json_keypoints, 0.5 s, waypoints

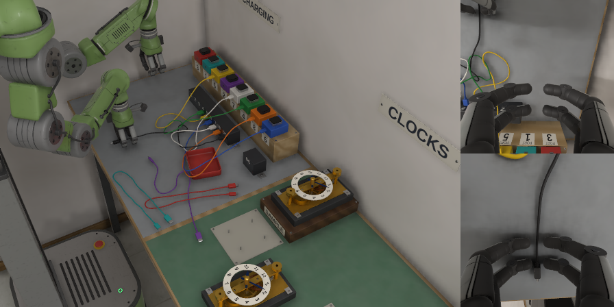R 328 70 798, 0 0 -100, -7 -100 0, 17, tips 18 -17 130, 18 17 130, -18 17 130, -18 -16 130. L 514 225 939, 0 0 -100, 0 100 0, 15, tips 18 16 131, 18 -16 131, -18 -16 130, -18 16 130. Base. Camera -6 -1281 1966, 36 64 -68, 87 -49 -1
{"right": {"points": [328.1, 70.1, 918.2, 329.6, 88.5, 798.1, 327.2, 51.5, 798.2], "thumb": [18.0, -16.5, 130.5], "index": [18.4, 16.6, 130.2], "middle": [-18.4, 16.5, 130.1], "ring": [-18.4, -16.0, 130.2]}, "left": {"points": [514.3, 225.1, 1058.9, 513.8, 243.0, 938.9, 513.7, 207.6, 938.9], "thumb": [18.3, 15.8, 130.7], "index": [18.4, -15.6, 130.6], "middle": [-18.4, -16.3, 130.3], "ring": [-18.4, 16.4, 130.4]}, "base": [0.0, 0.0, 0.000]}

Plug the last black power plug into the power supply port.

{"right": {"points": [327.9, 70.0, 916.6, 329.0, 80.0, 796.6, 327.7, 60.0, 796.6], "thumb": [18.0, -0.1, 120.2], "index": [18.4, -7.9, 114.0], "middle": [-18.4, -7.4, 113.9], "ring": [-18.4, 8.0, 114.0]}, "left": {"points": [514.2, 224.8, 1059.0, 513.8, 242.7, 939.0, 513.7, 207.3, 939.0], "thumb": [18.3, 15.4, 130.8], "index": [18.4, -15.5, 130.5], "middle": [-18.4, -16.7, 130.3], "ring": [-18.4, 16.7, 130.6]}, "base": [0.1, 0.0, 0.000]}
